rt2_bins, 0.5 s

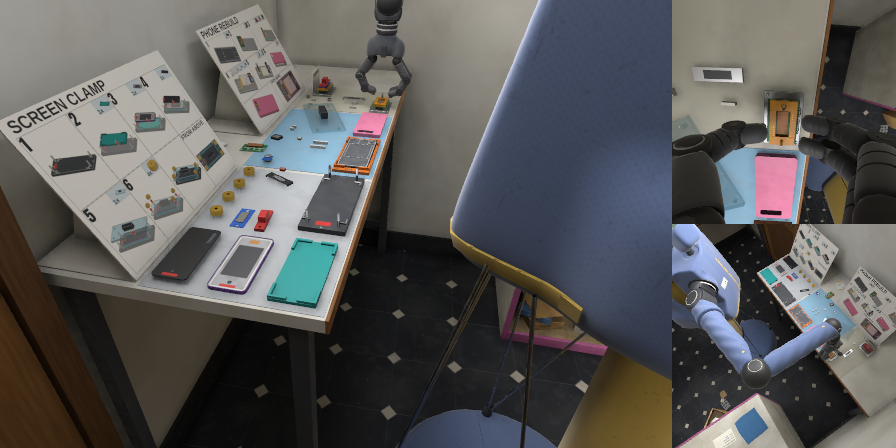R 767 -448 907, 1 0 -100, -86 -51 -1, 37, tips 0 -31 159, 15 29 160, -15 29 160. Base. Camera -85 649 1366, 57 -60 -56, -72 -69 0

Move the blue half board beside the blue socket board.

0 112 179 172 112 81 154 192 128 128 128 128 128 128 128 128 128 128 128 128
